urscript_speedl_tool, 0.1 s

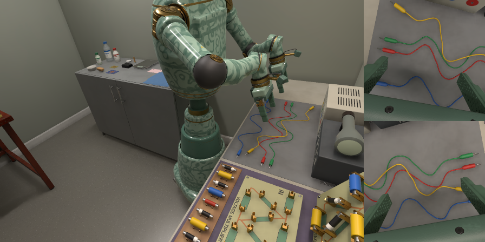R 306 476 713, 29 94 -17, -53 1 -85, 110. L 454 477 934, 30 94 -17, -52 1 -85, 110. Base. Camera 641, -6 56 83, 99 11 0

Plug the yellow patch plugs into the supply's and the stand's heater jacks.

speedl(in_tool([-0.024, 0.037, 0.020, -0.33, 0.01, 0.90]), a=5) # right
rq_move(93) # right
speedl(in_tool([0.042, -0.033, 0.040, 0.23, -0.01, -0.61]), a=5) # left
rq_move(93) # left
set_base([0.000, 0.000, 0.00])
